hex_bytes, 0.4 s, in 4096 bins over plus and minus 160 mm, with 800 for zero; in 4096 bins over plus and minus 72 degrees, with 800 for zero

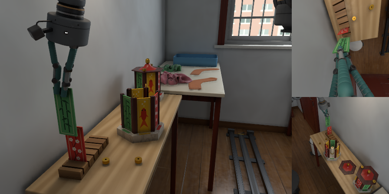R -233 175 598, -25 96 9, 95 23 21, 10. Base. Camera 1214, 0 31 95, 100 1 0

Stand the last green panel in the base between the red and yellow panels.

A8A98D4D07E181B89DEED800800800
